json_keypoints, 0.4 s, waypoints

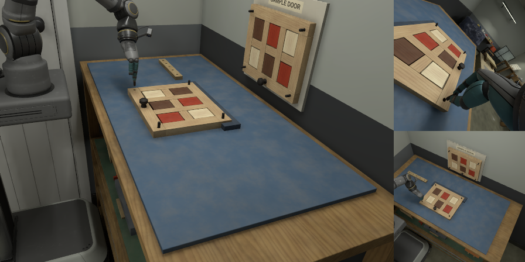R 382 -113 80, 0 1 -100, -17 -99 -1, 0, tips 14 30 104, 14 46 106, 6 37 56. Base. Camera 147 -1148 482, 36 79 -49, 92 -39 6
{"arm": {"points": [382.0, -113.6, 199.9, 383.4, -103.0, 79.9, 380.0, -122.7, 79.8], "thumb": [14.0, 29.6, 104.3], "index": [14.0, 45.9, 106.0], "middle": [5.7, 36.8, 56.0]}, "base": [0.0, 0.0, 0.000]}

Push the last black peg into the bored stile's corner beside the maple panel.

{"arm": {"points": [382.9, -108.1, 192.8, 383.0, -102.6, 72.5, 379.5, -122.6, 73.3], "thumb": [14.8, 35.2, 102.6], "index": [14.9, 39.9, 103.2], "middle": [5.6, 36.8, 55.8]}, "base": [-0.1, -0.2, 0.000]}
